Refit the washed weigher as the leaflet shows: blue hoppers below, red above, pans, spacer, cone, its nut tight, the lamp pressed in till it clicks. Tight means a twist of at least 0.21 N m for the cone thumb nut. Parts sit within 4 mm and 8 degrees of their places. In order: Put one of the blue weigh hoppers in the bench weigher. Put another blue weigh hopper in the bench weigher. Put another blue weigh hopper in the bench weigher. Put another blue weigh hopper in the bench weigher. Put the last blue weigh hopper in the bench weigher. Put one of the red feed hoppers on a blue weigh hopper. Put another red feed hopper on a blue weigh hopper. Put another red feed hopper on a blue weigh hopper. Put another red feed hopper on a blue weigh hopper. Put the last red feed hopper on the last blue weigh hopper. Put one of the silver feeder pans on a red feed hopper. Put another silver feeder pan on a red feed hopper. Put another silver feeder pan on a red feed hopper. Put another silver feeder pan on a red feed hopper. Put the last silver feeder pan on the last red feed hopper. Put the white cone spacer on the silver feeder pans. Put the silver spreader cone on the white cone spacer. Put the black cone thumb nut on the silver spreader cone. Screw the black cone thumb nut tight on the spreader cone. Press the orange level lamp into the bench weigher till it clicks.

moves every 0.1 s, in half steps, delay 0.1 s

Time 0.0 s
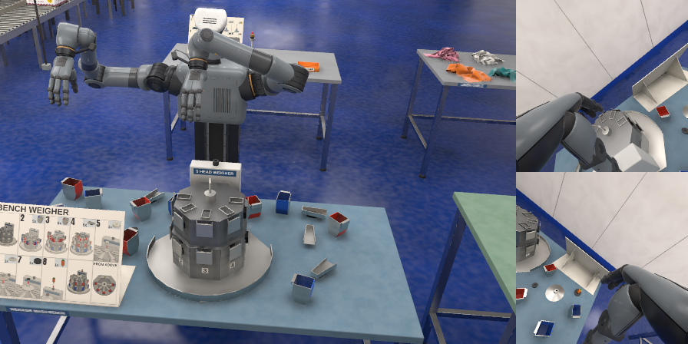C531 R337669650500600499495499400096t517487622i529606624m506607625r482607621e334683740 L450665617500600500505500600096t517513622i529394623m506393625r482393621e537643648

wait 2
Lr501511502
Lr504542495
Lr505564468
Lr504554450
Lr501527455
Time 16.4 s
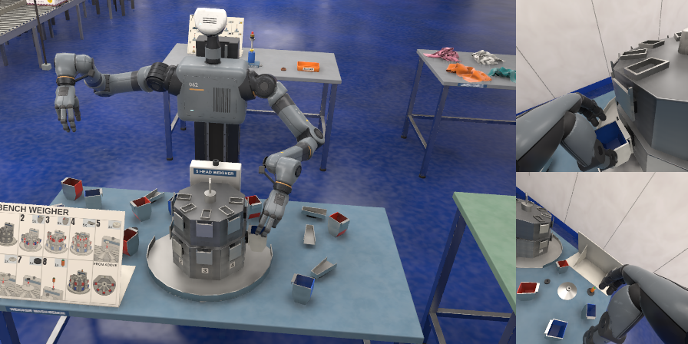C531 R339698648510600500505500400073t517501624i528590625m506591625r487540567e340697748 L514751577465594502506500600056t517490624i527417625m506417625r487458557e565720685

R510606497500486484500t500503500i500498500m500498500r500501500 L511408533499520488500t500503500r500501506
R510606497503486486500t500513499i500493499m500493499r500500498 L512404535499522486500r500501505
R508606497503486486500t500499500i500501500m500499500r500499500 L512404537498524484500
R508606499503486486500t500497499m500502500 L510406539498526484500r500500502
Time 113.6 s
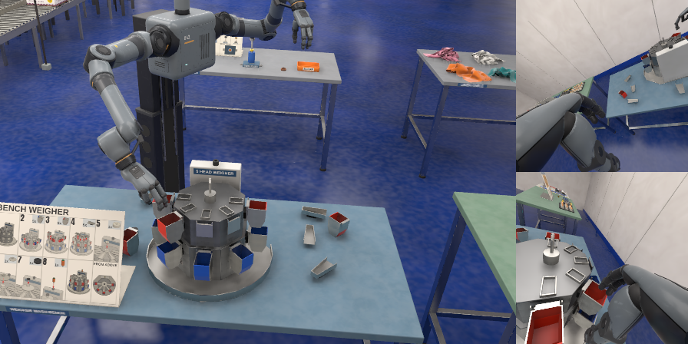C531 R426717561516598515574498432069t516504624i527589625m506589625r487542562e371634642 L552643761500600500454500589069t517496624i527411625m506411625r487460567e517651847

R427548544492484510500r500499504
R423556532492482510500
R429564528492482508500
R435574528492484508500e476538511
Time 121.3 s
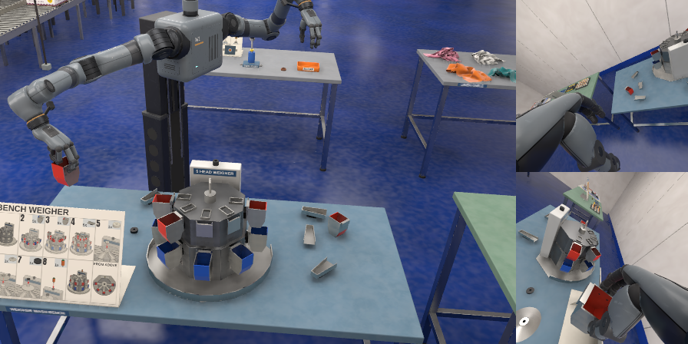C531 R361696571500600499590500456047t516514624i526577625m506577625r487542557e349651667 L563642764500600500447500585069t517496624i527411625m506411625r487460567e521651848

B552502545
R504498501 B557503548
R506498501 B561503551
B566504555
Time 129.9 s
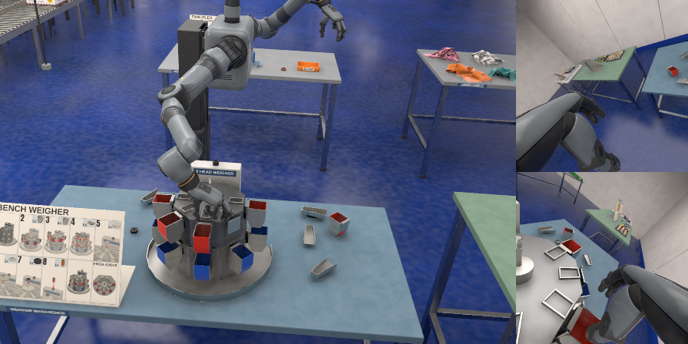C531 R477717542500600502600500496064t516506624i527586625m506586625r487542559e436659623 L590643796500600500418500557069t517496624i527411625m506411625r487460567e519651856

R597478556r500499505
R597490556r500500503
R598498559498498499500r500500502e491502509
R597504561497494498500e496500503
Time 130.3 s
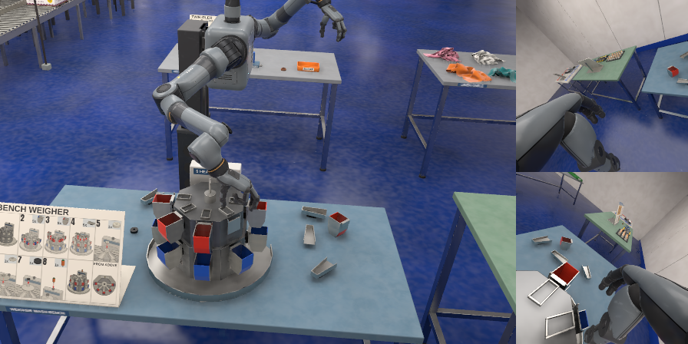C531 R495713552500600502600500496069t517504624i527589625m506590625r487540565e431660628 L590643796500600500418500557069t517496624i527411625m506411625r487460567e519651856

R595506560497488498500
R595510560494484499500
R595514560492482498500
R595518560492480498500
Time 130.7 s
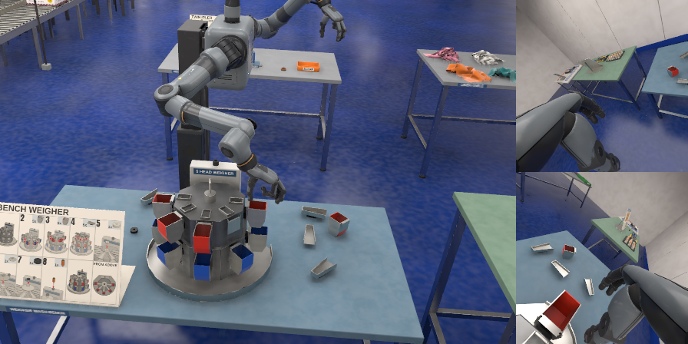C531 R518715567500600498600500505069t517504624i527589625m506590625r487540566e432661627 L590643796500600500418500557069t517496624i527411625m506411625r487460567e519651856

R593522559492478498500
R592528560490478497500e534506480
R591532559490478497500
R589538558490478497500
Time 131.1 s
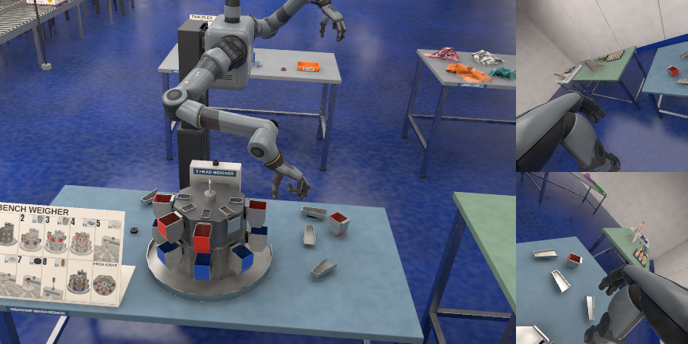C531 R538720579502600491598500521069t517504624i527589625m506590625r487540566e438663623 L590643796500600500418500557069t517496624i527411625m506411625r487460567e519651856

R585546556490478497500
R582550555491478495500
R580556554491478495500
R577560554490478494500
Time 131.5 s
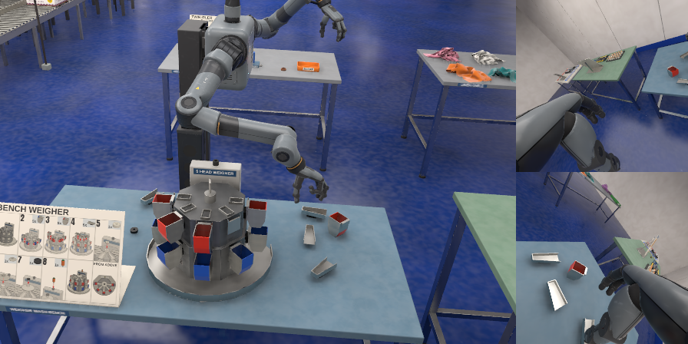C531 R557730591506599485593500537069t517504624i527589625m506590625r487540566e450667619 L590643796500600500418500557069t517496624i527411625m506411625r487460567e518651856

R575564558490478494500
R572564560492478493500
R569562561492480493500
R567562565492480493500
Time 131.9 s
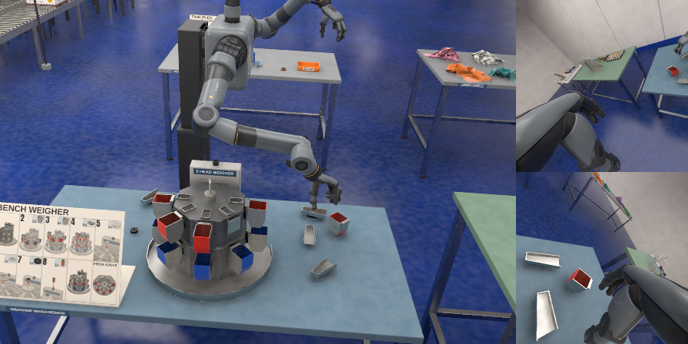C531 R574743603512597480586500551069t517504624i527589625m506590625r487540566e463675619 L590643796500600500418500557069t517496624i527411625m506411625r487460567e518651856

R564562565494482494500
R560560565496484495500
R550550558495488497500
R538538544497494498500
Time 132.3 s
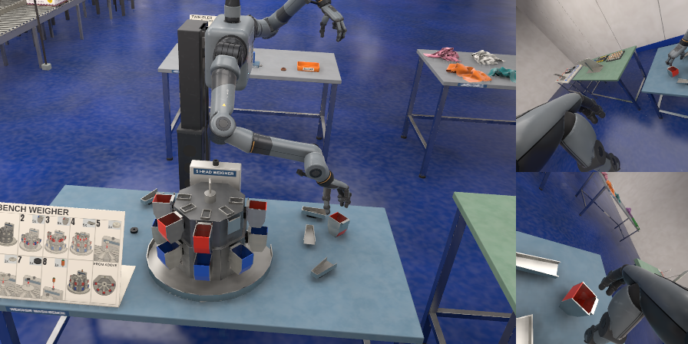C531 R586755615517596478579500561069t517504624i527589625m506590625r487540566e476684624 L590643796500600500418500557069t517496624i527411625m506411625r487460567e518651856

R520522525
R507506508
hold
hold
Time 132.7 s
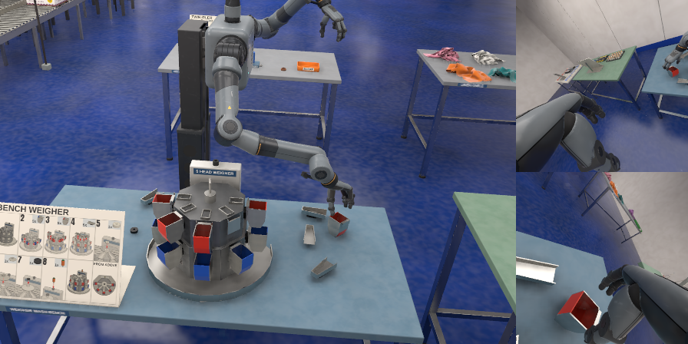C531 R592760621518595477578501563069t517504624i527589625m506590625r487540567e482687627 L591643796500600500418500557069t517496624i527411625m506411625r487460567e518651856

R496520500
R496542500501502498500
R495554502
R497550501
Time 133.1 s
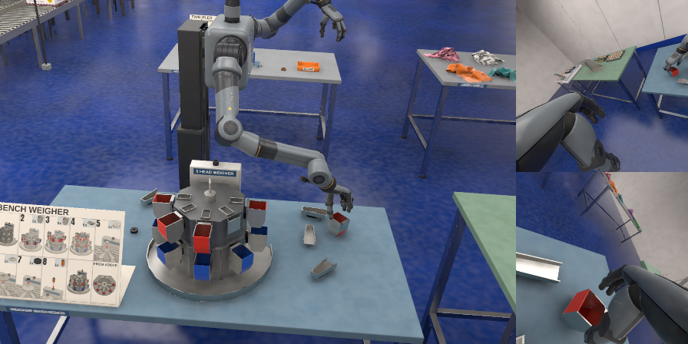C531 R591766621519595477578499562069t517504624i527589625m506590625r487540567e482689628 L590643796500600500418500557069t517496624i527411625m506411625r487460567e518651856

R500536500
R500520500
hold
R500502500
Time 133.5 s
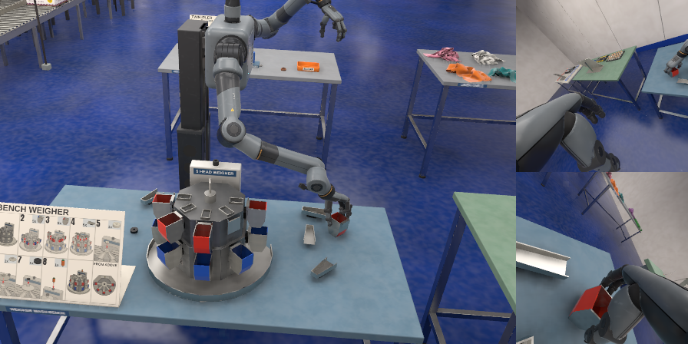C531 R591773621519595477578500562069t517504624i527589625m506590625r487540567e484691631 L591643796500600500418500557069t517496624i527411625m506411625r487460567e518651856

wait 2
Rt500503500i500498500m500497500
Rt500508500i499492500m500492500
Rt500512500i499489500m500488500
Rt500511500i499489500m500488500
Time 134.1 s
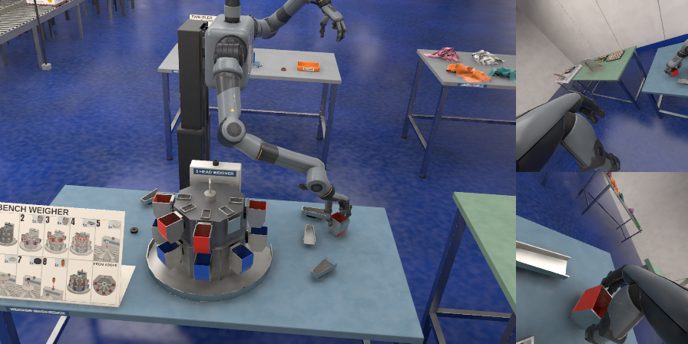C531 R591773621519595477578500562064t517506624i527587625m506587625r487540567e485691631 L591643796500600500418500557069t517496624i527411625m506411625r487460567e518651856

Rt500510500i499488500m500488500
Rt500498500i500499500m500499500
Rt501507499i500498499m500498498r500500499
Rt501516498i500496499m500495498r500500497
R500498500t502521497i499492499m500492498
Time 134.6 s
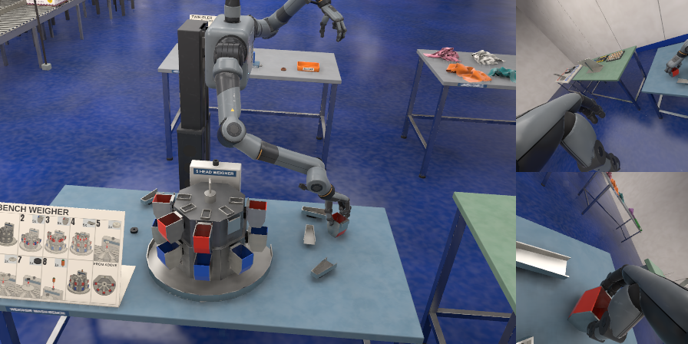C531 R591773621519595477578500562050t516512624i526578625m506578625r487540566e485691631 L590643796500600500418500557069t517496624i527411625m506411625r487460567e518651856

R500484500r500500497
R498468499500502500500t501520497i499488499m500488498r500500497
R486454492500514500500i499488498m500488497
R472450484500526500500r500500497
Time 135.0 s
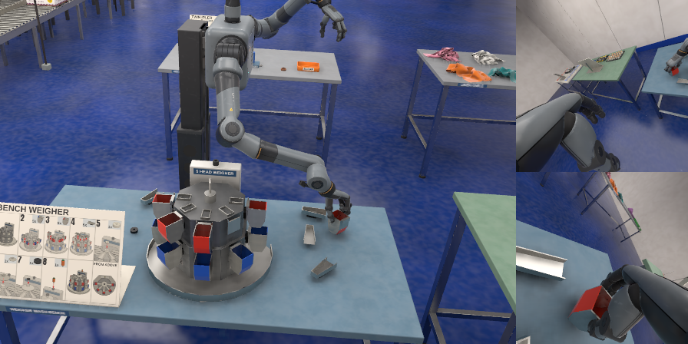C531 R591769621518595477579500561047t517515624i526578625m506578625r487540562e483690630 L591643796500600500418500557069t517496624i527411625m506411625r487460567e518651856

R463456472500534500500r500500497
R459470463500538500500
R457484458500538500500i499490499r500501497
R459492459500538500500
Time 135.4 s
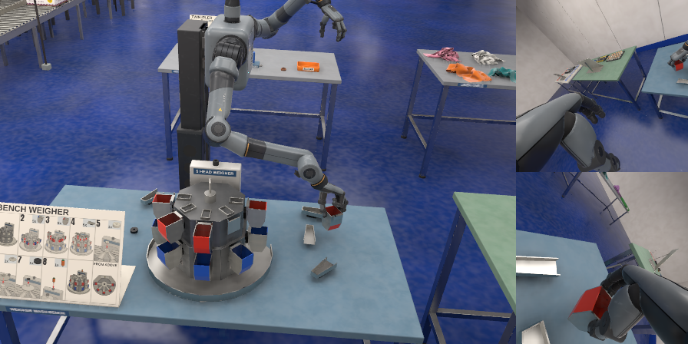C531 R582761614512596473592499539047t516514624i526577625m506577625r487540559e472691631 L590643796500600500418500557069t517496624i527411625m506411625r487460567e519651856

R461496460499538502500
R459500459497538501500t502521496r500501499
R461500460498536499500
R462500461500538500500
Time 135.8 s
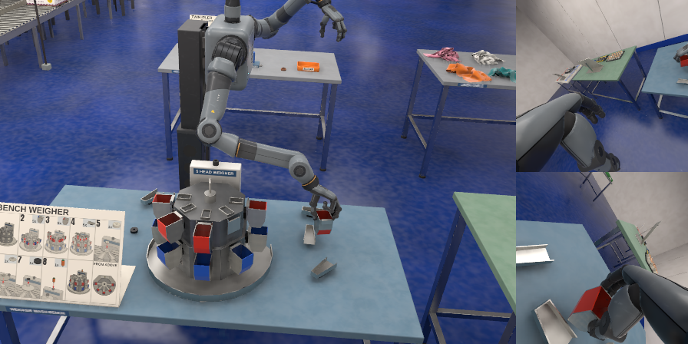C531 R573760605504596471599499511047t516514624i526577625m506577625r487542557e464695638 L591643796500600500418500557069t517496624i527411625m506411625r487460567e519651856

R465498460499538502500
R465498460497538501500e497524542
R467494461497538501500
R467492461499538502500
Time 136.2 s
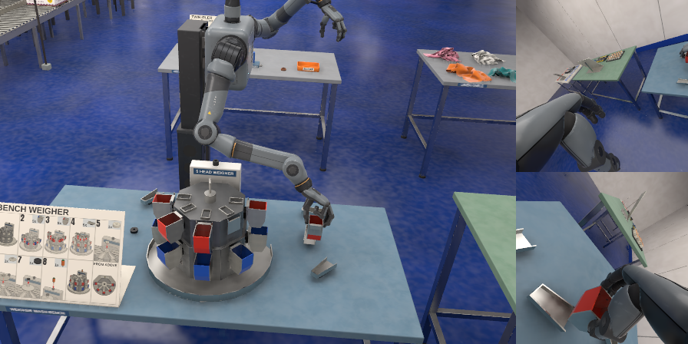C531 R565760597495596471599500483047t516514624i526577625m506577625r487542557e462699646 L591643796500600500418500557069t517496624i527411625m506411625r487460567e518651856

R469488460499536502500
R471486461499536502500
R473484462498538499500
R473482462498538499500
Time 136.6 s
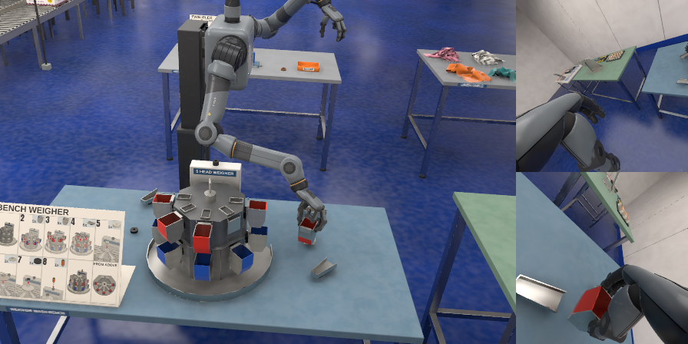C531 R558757588487596474590500456047t516514624i526577625m506577625r487542557e463702652 L590643796500600500418500557069t517496624i527411625m506411625r487460567e519651856

R473480462499538502500
R473478462499538502500
R475478463499536502500
R476476464499536502500
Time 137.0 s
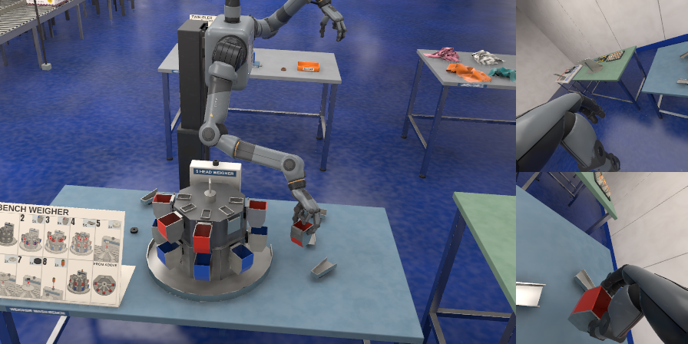C531 R552754581481596478576500435047t516514624i526577625m506577625r487542557e467704654 L590643796500600500418500557069t517496624i527411625m506411625r487460567e519651856

R476474464499538502500
R476474464498538499500
R479472463498538499500
R479470463499536502500
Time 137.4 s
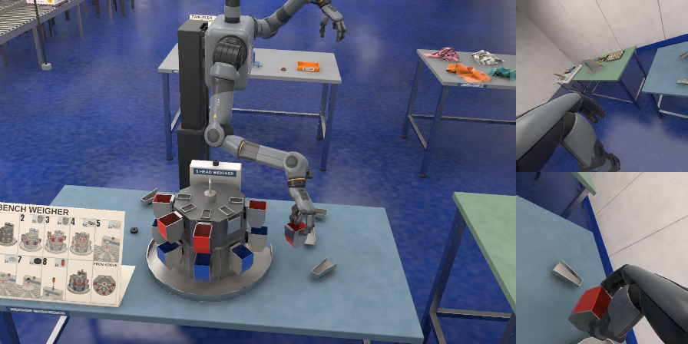C531 R546748572475596485552500415047t516514624i526577625m506577625r487542557e472705654 L591643796500600500418500557069t517496624i527411625m506411625r487460567e518651856

R477468462499538502500
R476468464499538502500
R476468464499538502500
R476468464499536502500
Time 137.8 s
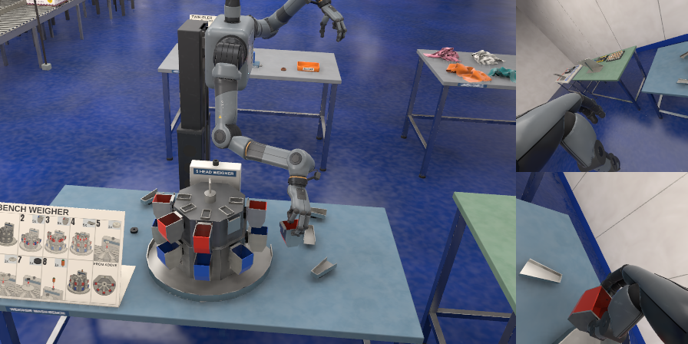C531 R541742564471596492526500403047t516514624i526577625m506577625r487542557e479704651 L591643796500600500418500557069t517496624i527411625m506411625r487460567e518651856

R474468465500538500500
R471468466500538500500
R468470466499536502500
R466470467499536502500
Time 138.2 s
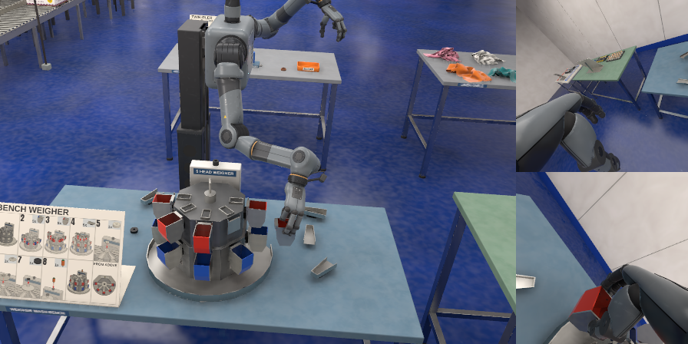C531 R535735557471596501498501400047t516514624i526577625m506577625r487542557e487702647 L591643796500600500418500557069t517496624i527411625m506411625r487460567e518651856

R462472470499538502500
R459470470499538502500
R456472471500538500500
R453474474500536500500
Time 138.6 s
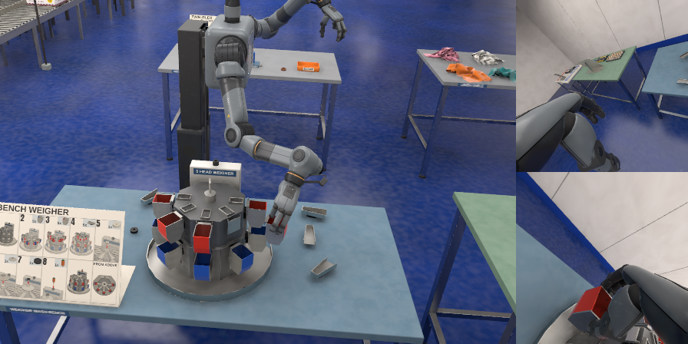C531 R526729551472595509470500405047t516514624i526577625m506577625r487542557e492698641 L591643796500600500418500557069t517496624i527411625m506411625r487460567e518651856

R449476476499536502500
R445478479499538502500
R439480482499538502500
R435482485499536502500
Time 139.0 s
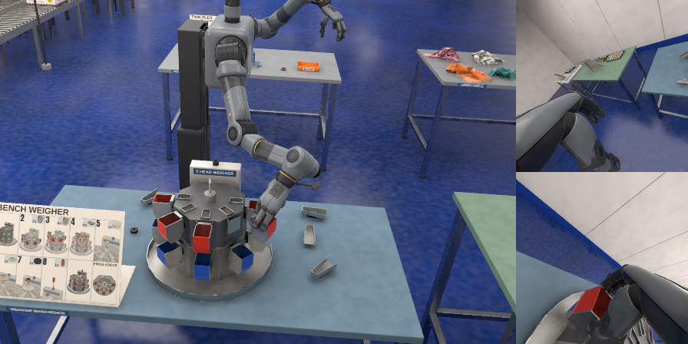C531 R515725546475595517444500417047t516514624i526577625m506577625r487542557e494693636 L590643796500600500418500557069t517496624i527411625m506411625r487460567e518651856

R435484489500534500500
R444488494500528500500
R465492497499518502500
hold
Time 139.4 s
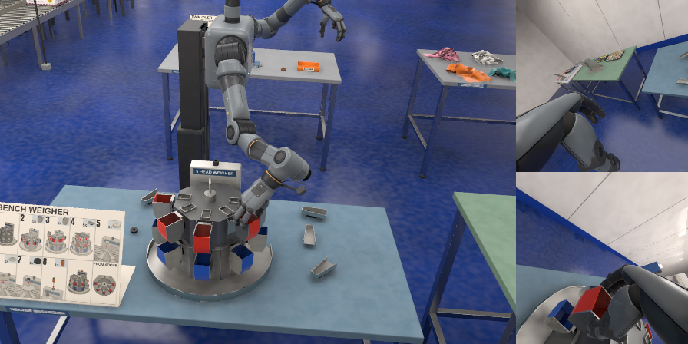C531 R502722544480595522427501432047t516514624i526577625m506577625r487542557e493691632 L590643795500600500418500557069t517496624i527411625m506411625r487460567e519651856

R500498500
hold
R498502503
R486510513499500497500
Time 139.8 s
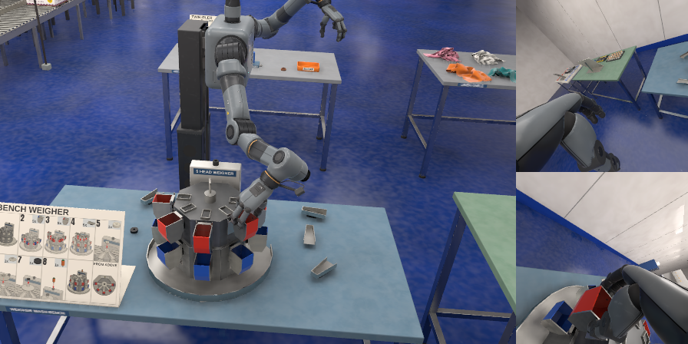C531 R502722544480595522426500433047t516514624i526577625m506577625r487542557e493690632 L591643796500600500418500557069t517496624i527411625m506411625r487460567e519651856

R474520522497500496500
R478522520
R487520511
R495522504
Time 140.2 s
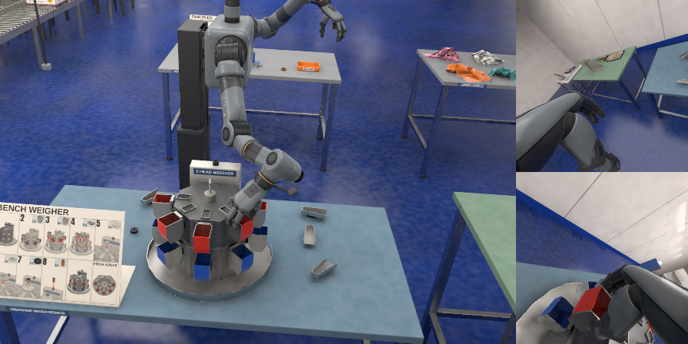C531 R498726548481596521426500433047t516514624i526577625m506577625r487542557e489694636 L590643796500600500418500557069t517496624i527411625m506411625r487460567e519651856

R499524502
R502522501
R502518501
R500510500
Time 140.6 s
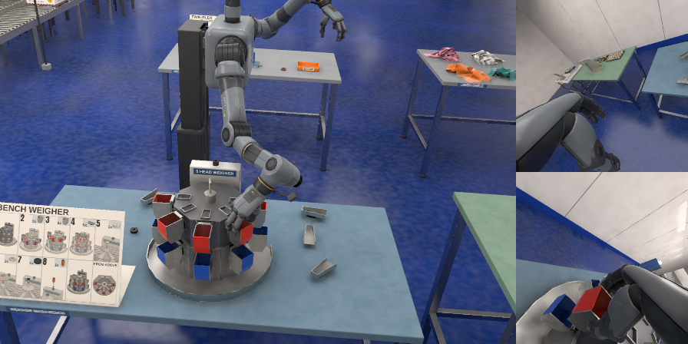C531 R498731548481596521426500433047t517514624i526577625m506577625r487542557e489695637 L591643795500600500418500557069t517496624i527411625m506411625r487460567e518651856

hold
R500498500
hold
Rt501516498i500492499m500492499r500501500
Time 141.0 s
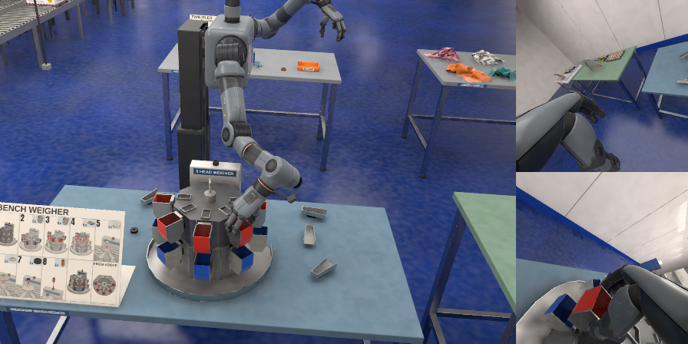C531 R498732548481596521426500433047t517514624i526577625m506577625r487542557e489695637 L590643796500600500418500557069t517496624i527411625m506411625r487460567e519651856

Rt500505500i500497500m500497500r500501500
R500496500t500499500i500501500m500501500r500499500
R500490500t500499500i500501500r500499500
R501482498t500499500i500502500m500502500
